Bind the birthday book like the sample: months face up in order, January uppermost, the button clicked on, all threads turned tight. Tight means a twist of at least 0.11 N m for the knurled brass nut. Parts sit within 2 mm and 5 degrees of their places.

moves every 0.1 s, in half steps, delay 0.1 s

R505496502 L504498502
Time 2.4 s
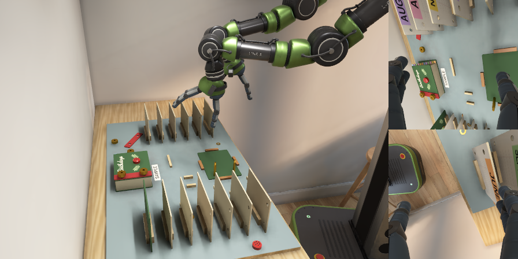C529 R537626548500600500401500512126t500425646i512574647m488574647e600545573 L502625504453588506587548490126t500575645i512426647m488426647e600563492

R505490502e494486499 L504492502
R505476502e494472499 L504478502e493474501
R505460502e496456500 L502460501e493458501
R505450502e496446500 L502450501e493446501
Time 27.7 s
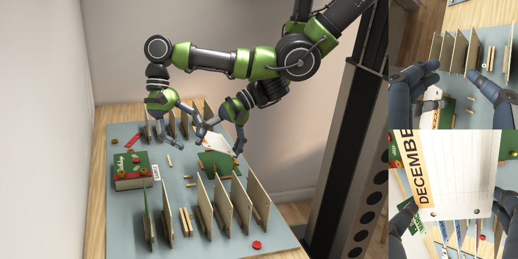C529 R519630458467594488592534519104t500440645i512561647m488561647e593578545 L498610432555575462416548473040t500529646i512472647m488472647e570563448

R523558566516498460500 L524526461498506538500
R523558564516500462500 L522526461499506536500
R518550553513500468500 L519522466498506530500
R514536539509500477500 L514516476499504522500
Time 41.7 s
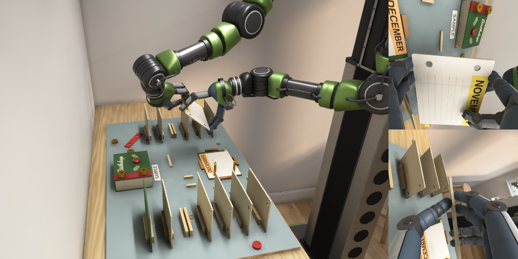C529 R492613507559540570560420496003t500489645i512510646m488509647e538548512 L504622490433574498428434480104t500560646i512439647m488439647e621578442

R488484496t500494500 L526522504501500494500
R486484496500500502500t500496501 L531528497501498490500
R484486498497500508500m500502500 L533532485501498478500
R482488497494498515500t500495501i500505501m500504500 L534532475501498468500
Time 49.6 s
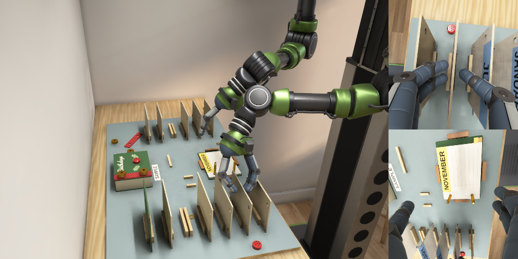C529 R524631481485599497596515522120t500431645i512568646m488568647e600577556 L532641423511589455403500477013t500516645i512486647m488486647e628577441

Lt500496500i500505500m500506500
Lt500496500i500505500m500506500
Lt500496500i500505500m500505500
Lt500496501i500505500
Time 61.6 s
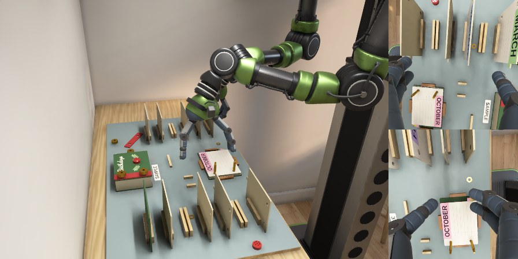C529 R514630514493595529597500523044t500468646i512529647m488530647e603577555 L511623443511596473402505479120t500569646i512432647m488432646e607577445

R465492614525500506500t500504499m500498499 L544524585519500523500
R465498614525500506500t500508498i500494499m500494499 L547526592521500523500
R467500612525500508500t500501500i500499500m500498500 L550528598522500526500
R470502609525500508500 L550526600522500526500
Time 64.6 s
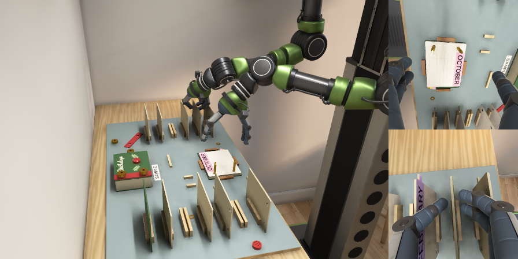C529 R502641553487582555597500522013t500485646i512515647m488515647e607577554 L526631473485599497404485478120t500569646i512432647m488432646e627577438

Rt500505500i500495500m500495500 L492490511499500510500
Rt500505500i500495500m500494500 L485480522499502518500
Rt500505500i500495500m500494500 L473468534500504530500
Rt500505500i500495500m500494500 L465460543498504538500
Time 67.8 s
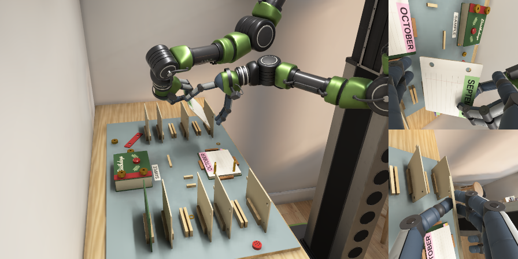C529 R493613510554546570566425498000t500493645i512507646m488507647e544554516 L509615491436577498425436483120t500569646i512432647m488432646e624578439

R498504486504502488500
hold
hold
R504498503498500500500
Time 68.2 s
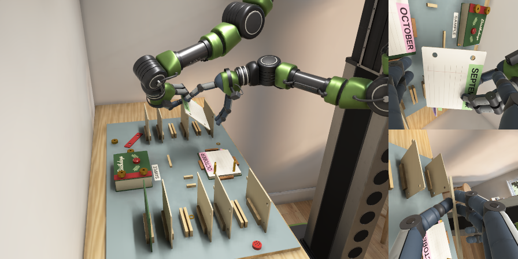C529 R492613507559540570560420495000t500493645i512507646m488507646e539549512 L509615491436577498425436483120t500569646i512432647m488432646e624578439

hold
hold
hold
hold
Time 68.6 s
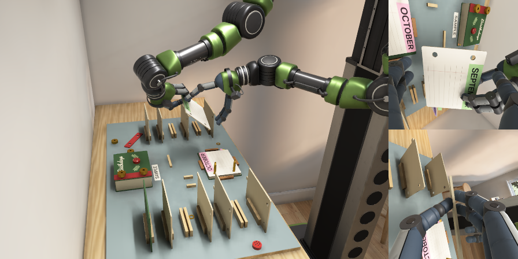C529 R492613507559540570560420496000t500493645i512507646m488507646e539549512 L509615491436577498425436483120t500569646i512432647m488432646e624578439

hold
R504498503
hold
hold
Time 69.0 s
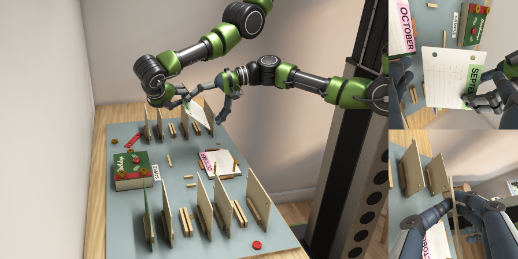C529 R492613507559540570560420496000t500493645i512507646m488507646e539549512 L509615491436577498425436483120t500569646i512432647m488432646e624578439

hold
L492512499499496504500
L484524498497494506500
L476530496
L476528498
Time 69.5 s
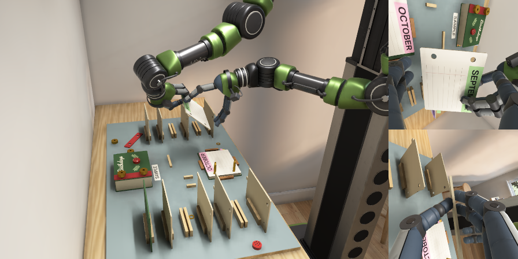C529 R492613507559540570560420496000t500493645i512507646m488507646e539549512 L507618490434575496426435482120t500569646i512432647m488432646e622578440

L482520499
L490512501t500496500i500504500m500505500
L496504499t500489500i500511500m500511500
L500502500t500496501i500503501m500504501
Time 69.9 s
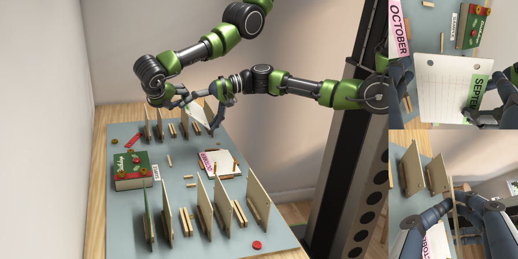C529 R492613507559540570560420496000t500493645i512507646m488507646e539549513 L504621490434575496427434482115t500567646i512434647m488435647e620578442

Lt500499500i500501500m500502500
Lt500497500i500502500m500504500
Lt500489501i500509501m500509501
Lt500483502i500513502m500514502
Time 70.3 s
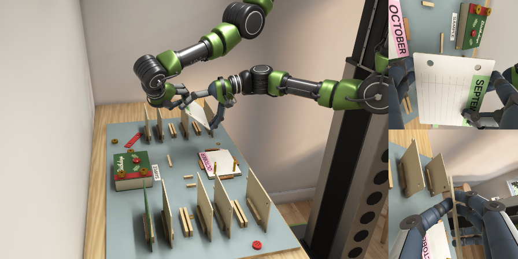C529 R492613507559540570560420496000t500493645i512507646m488507646e539549512 L504621490434575496427434482107t500563646i512438647m488439646e620578442

Lt500483502m500514502
Lt500483501i500513501m500515501
hold
hold
hold
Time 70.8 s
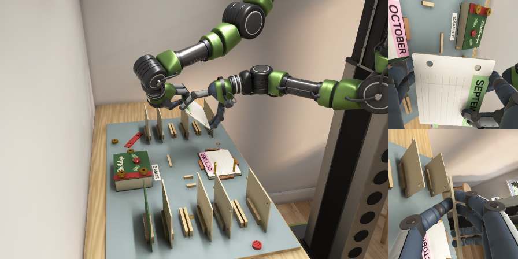C529 R492613507559540570560420496000t500493645i512507646m488507646e539549513 L504621490434575496427434482104t500561645i512440647m488440646e620578442

Rt500512495i500488495m500488495
R502496500t500504498i500496498m500496498
Rt500499500i500501500m500501500
R500496500t500498500i500502500m500502500 L504500501
R496492499t500497500i500503500m500503500 L510506501
R490488499t500496500i500504500m500504500 L519514505
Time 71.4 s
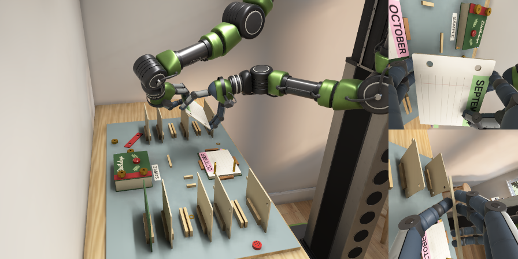C529 R492613507559540570560420496003t500490645i512510647m488510647e539548512 L504622490434575496427434481104t500561645i512440647m488440646e620578442

R486484498t500494500i500506500m500506500 L528522502501500496500
R484484500500500502500 L531528498501500490500
R477488507499498508500t500496500 L532532487503500478500
R467496517496498516500 L534534477503498468500
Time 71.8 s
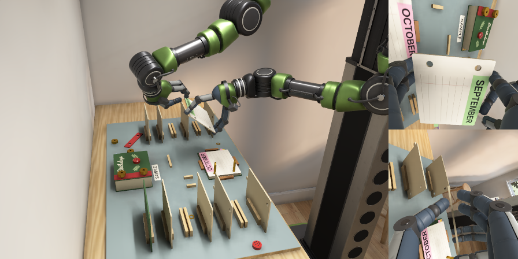C529 R488611507558541570561421496014t500484645i512515647m488515647e536546512 L509627490438579496423439481104t500561645i512440647m488440646e622578440

R458508534490496527500 L535534469504498462500
R452518548487494534500 L533534467504498460500
R451526557486492540500 L533534469504500460500
R451526559486492542500 L533534469504500460500
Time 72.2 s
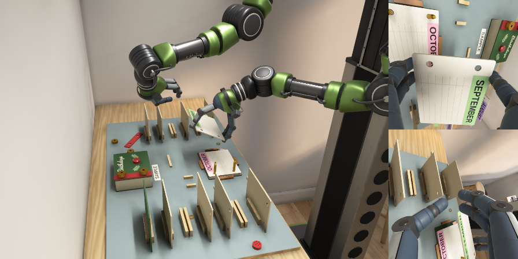C529 R480614514547556569575434503015t500483645i512515647m488516647e541554519 L515633484459591497411459479104t500561645i512440647m488440646e624578440

R449528559488492543500 L535536467504498460500
R449528557488492543500 L533536467504498460500
R449530557488490543500 L533536467504498460500
R449530557486490542500 L531534468504498460500
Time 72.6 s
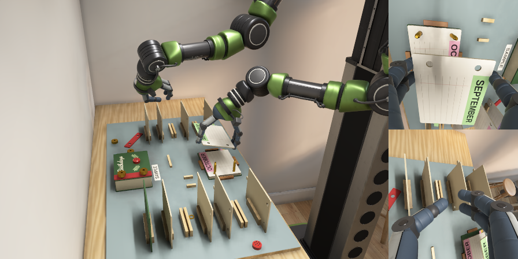C529 R470619524527571565589456511015t500483645i512515647m488516647e548562527 L521640478482598499404482478104t500561645i512440647m488440646e623578440

R449530559486492542500 L526528474503498466500
R449530559486492542500 L521520481502500476500
R449530559486492542500 L514510490500500486500
R451528555488492543500
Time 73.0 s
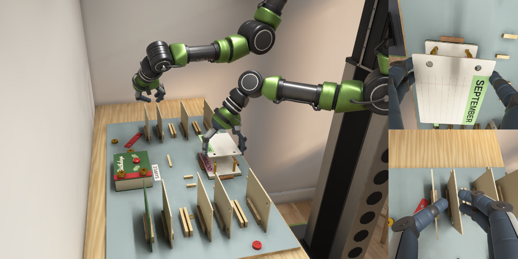C529 R460625535505580560596481518015t500483645i512515647m488516647e555567535 L525644474499600500403499478104t500561645i512440647m488440646e621578442

R461524547489492535500
R471518534492494525500
R483508520496496516500
hold
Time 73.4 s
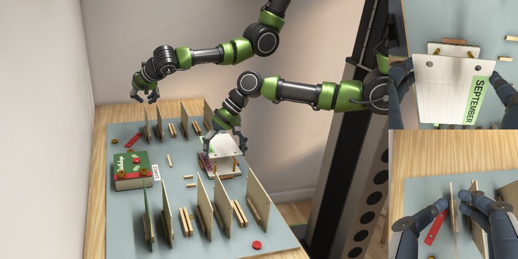C529 R454629542488582555597499522015t500483645i512515647m488516647e559570539 L525644474500600500403500477104t500561645i512440647m488440646e621578442

hold
hold
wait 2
R504514499 L504508499504500503500
R504530499 L504516499506500503500
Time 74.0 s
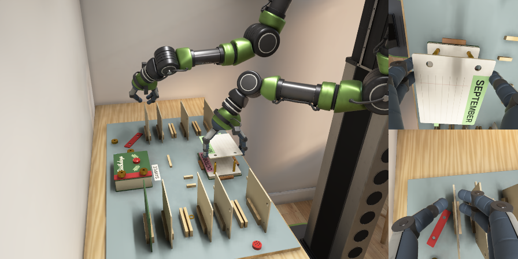C529 R453629542487582555597500523015t500483645i512515647m488516647e560570539 L525644474499600500403499477104t500561645i512440647m488440646e621578442

R504546501 L504524499
R504550503t500503500i500496500m500495500 L504526499
R504546503t500504500i500495500 L502526498
R504534503i500495500m500494500 L502526500
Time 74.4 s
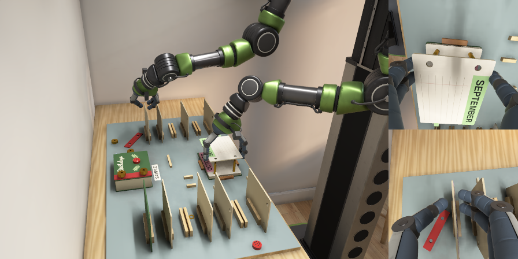C529 R454637542487582555597500523012t500485645i512514647m488514647e558569539 L526649474499600502403499477104t500561645i512440647m488440646e622578442

R502518502t500504501i500495500m500494500 L502528500
Rt500504501i500495500m500494500 L502532500
R502500500t500505500i500495500m500494500 L502534500
Rt500506500i500495500 L502536500
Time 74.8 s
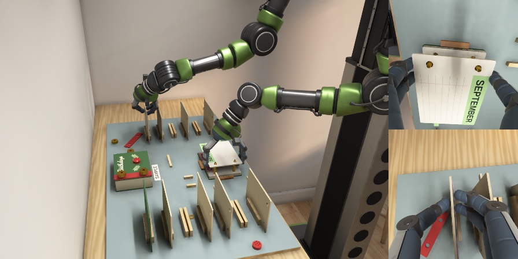C529 R454641543487582555597500523002t500489646i512508647m488508647e558569539 L526654474499600502403499477104t500561645i512440647m488440646e620578442

Rt500504498i500498499m500496498 L502530500
Rt500509495i500494497m500492496 L502522500t500487502i500508501m500511502
R502492500t500514492i500490494m500488493 L502512500t500496501i500503501m500504501
R502480500t500515492i500489494 L502506500t500501500i500499500m500499500
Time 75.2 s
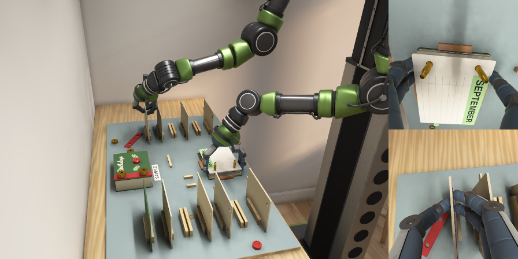C529 R454641542487582555597500523000t500491645i512507647m488506647e558569539 L526659474499600502403499477104t500561645i512440647m488440646e619578443

R502464500i500489495m500488494 Lt500502500i500498500m500498500
R502452498 Lt500503500i500497500m500497500
R503432494 Lt500504500i500496500m500496500
R506416487m500487494 L502496500t500506500i500494500m500494500
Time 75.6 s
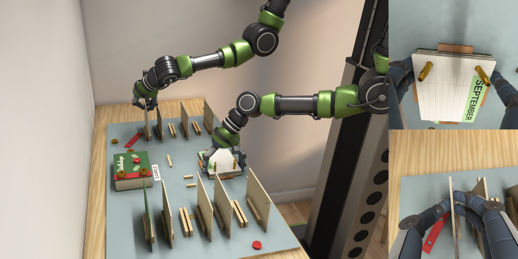C529 R454635542487582555597500523000t500492645i512507646m488506646e560570539 L526660474499600502403499477110t500564645i512437647m488437646e619578443

R510402473 L502484500i500496500m500496500
R512396459 L502468498
R516392450 L502452498
R520398446501502496500 L502438498
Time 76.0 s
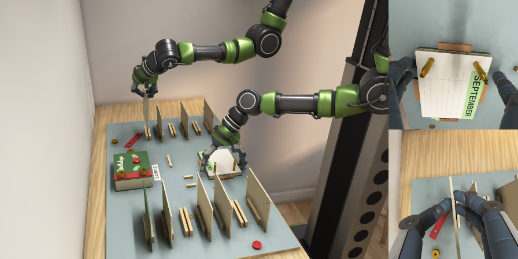C529 R455618537487582555597500523000t500492645i512507646m488506646e562571538 L526657474498600502403499477121t500570645i512432647m488432646e620578442

R532424448504504486500 L502432500t500499500
R542454450508506473500 L502430502500500502500
R551486455511506465500 L497440510499500510500
R552502461514508462500 L487448516497500518500
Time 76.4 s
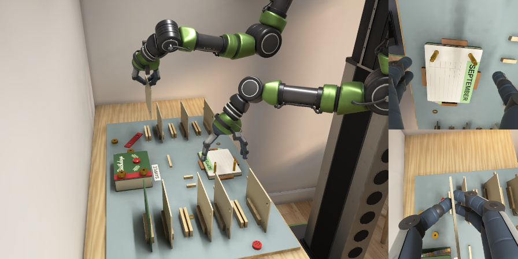C529 R460606528496582557597490521000t500492645i512507646m488506646e558568533 L526645474497600502403498477120t500569645i512432647m488432646e623578441

R554512466514508460500 L478450525498502530500
R554512466514508460500 L473442532496502538500
R556514466512508459500 L470438538495502544500
R556514466512508461500 L470436540495502544500
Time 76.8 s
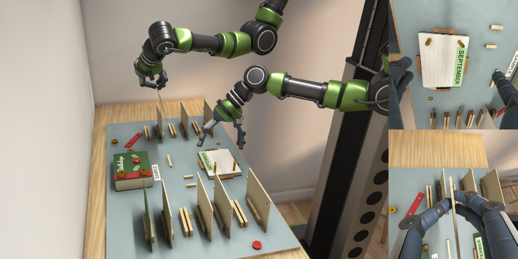C529 R470608522518575564593465514000t500492645i512507646m488506646e553564527 L521636478479598501404480478120t500569645i512432647m488432646e625578439

R556514466512508461500 L468436540495504544500
R554514466514508462500 L468436540497504544500
R554514466514506462500 L468436540497504544500
R554514466512506461500t500513494 L468438538497502544500
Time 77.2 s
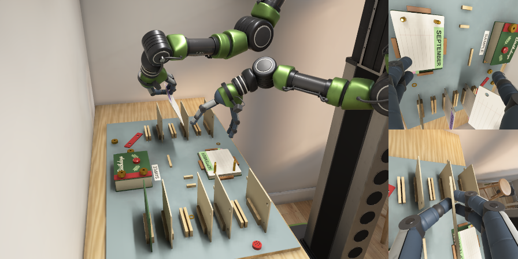C529 R480610515538563568582443507000t500492645i512507646m488506646e547559521 L515624485454589499413455480120t500569645i512432647m488432646e626577438

R556514466512508461500 L475450531497502536500
R555514468512508461500 L482462524498502528500
R546512475511506467500 L490478515
R533508481507504477500
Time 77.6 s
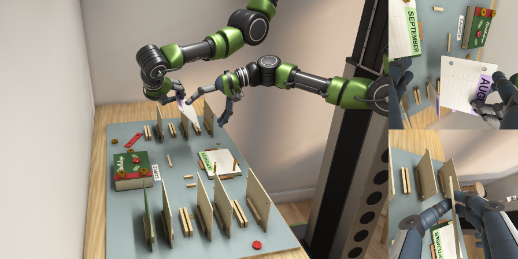C529 R489613509554547570566425499000t500492645i512507646m488506646e541552514 L510616490437577499424438482120t500569645i512432647m488432646e625578438

R520502491504504488500 L500498502500500502500
hold
hold
R504498503498500500500 L504498501
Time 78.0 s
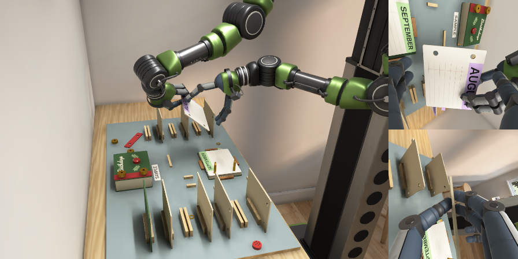C529 R492613507559540570560420496000t500492645i512507646m488506646e539549512 L509615491435576499425436482120t500569645i512432647m488432646e624578439

hold
hold
L490514497500500502500
L479526493499502506500
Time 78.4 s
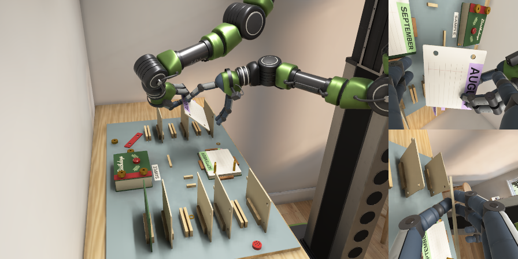C529 R493613507559541570560420496000t500492645i512507646m488506646e539549513 L509615491435576499425436482120t500569645i512432647m488432646e624578439

L473534492
L475530494
L482520499
R502498500 L490512501t500495500i500504500m500505500
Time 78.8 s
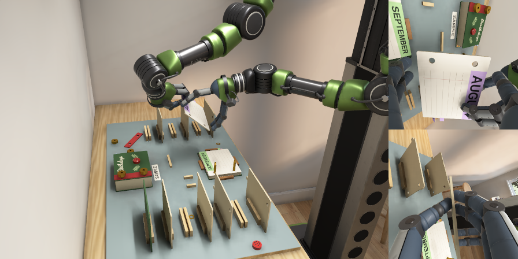C529 R493613507559541570560420496000t500492645i512507646m488506646e539550513 L505621489434575499426435483120t500569645i512432647m488432646e622578441

Lt500494500i500511500m500506500
Ri500488494 L500502500t500494500m500506500
Lt500494500i500504500m500506500
Lt500498500m500502500
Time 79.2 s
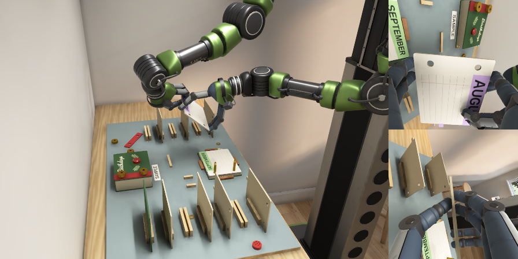C529 R492613507559541570560420496000t500492645i512507646m488506646e539549513 L503622489434575499426434483108t500564645i512440646m488438646e622578441

Lt500492501i500505501m500505501
Lt500486502i500512502m500510502
Lt500482502i500515502m500514502
hold
Lt500482502i500516502m500515502
Li500516501
hold
Rt500509496i500491496m500490495
Rt500503499i500497499m500496499
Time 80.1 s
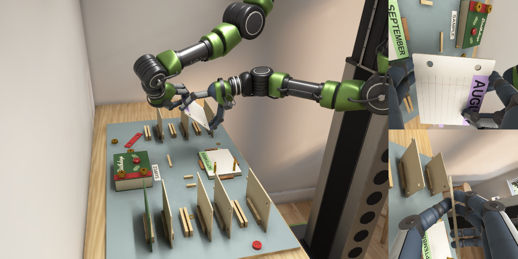C529 R492613507559541570560420496000t500491645i512507646m488507647e539549513 L503622490434575499426434483104t500561645i512440647m488440647e621578441

Rt500499500i500501500m500501500
R502496500t500498500i500502500m500502500
R500496500t500497500i500503500m500503500 L502500500
R496492499t500496500i500504500m500504500 L510508503
R490488499t500494500i500506500m500507500 L519516505
R488484498i500506500 L528524502501500496500
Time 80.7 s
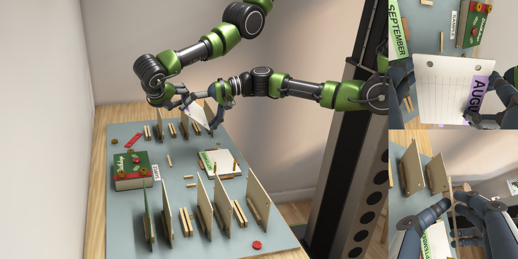C529 R492613507559541570560420496006t500487645i512510646m488510647e538548512 L504623490434575499426434483104t500561645i512440647m488440647e622578441

R486484498 L533528497501498490500
R484486498499498506500t500499500 L534530487501498478500
R482490499496496514500t500496500i500505500m500505500 L534532477503498468500
R486498502490494525500t500488500i500513500m500513500 L535532471502498462500
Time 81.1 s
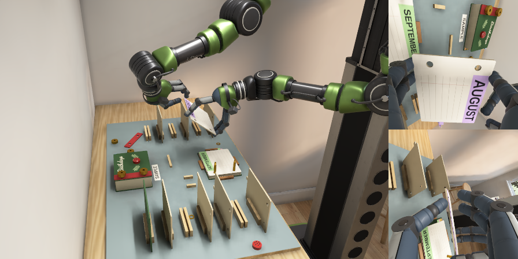C529 R489610506558542570561421497015t500483645i512515646m488515647e537547512 L509628488440580499421441482104t500561645i512441646m488440647e624578439

R489504504487494532500 L535534469502498460500
R493510507486492536500 L535534469502496458500
R493510509486492538500 L535534469502496458500
R493512509486492538500 L533534469502498460500
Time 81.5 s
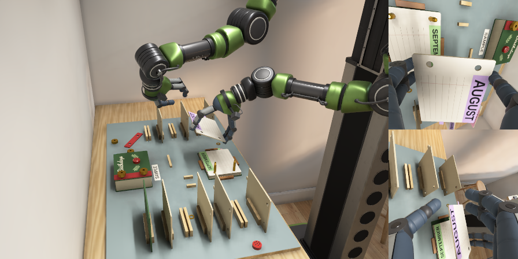C529 R486612507545557569575435505038t500472645i512527646m488527647e547558517 L516634483461592499410462480103t500561645i512441646m488440647e625578439

R493512509486492538500 L533534469502498460500
R493512507486490538500 L533534469502498460500
R493512507486490538500 L533534470502498460500
R493512507486490538500 L528528476501498466500
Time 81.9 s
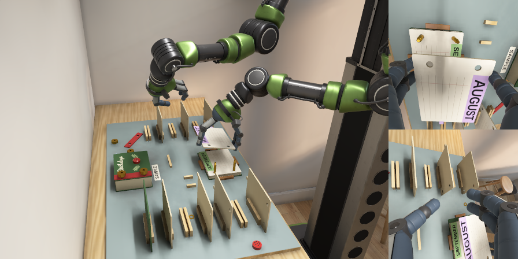C529 R484614508526571565588455514040t500471645i512528646m488528647e558566524 L522641477485599500403486479103t500561645i512441646m488440647e623578441

R495512509486492536500 L521520483502498476500
R495512507487494530500 L514510490500498486500
R497508506491496523500
hold
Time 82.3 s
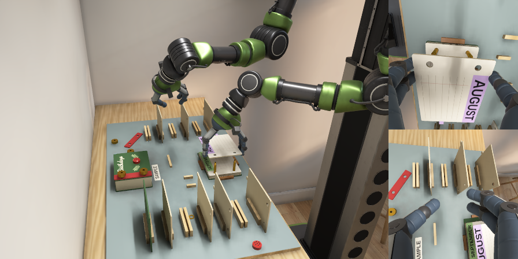C529 R482617509507580560595476521040t500471645i512528646m488528647e566571529 L525645474500600500403500478103t500561645i512441646m488440647e621578442

R500500502499498506500
hold
Lt500481502m500513502
hold
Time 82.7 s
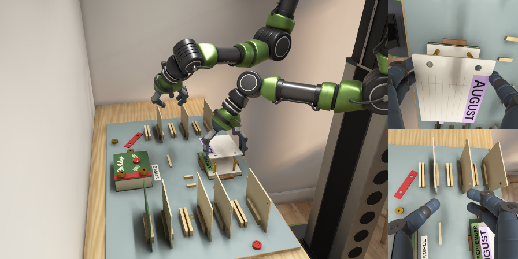C529 R481617509503581559595480522040t500471645i512528646m488528647e567571530 L525645474500600500403500477103t500561645i512441646m488440647e621578442

Rt500496500i500504500m500504500
Rt500487500i500513500m500513500 L504498501505502505500
Rt500479500i500520500m500521500 L504500501511502508500
Rt500474500i500526500m500526500 L504506501
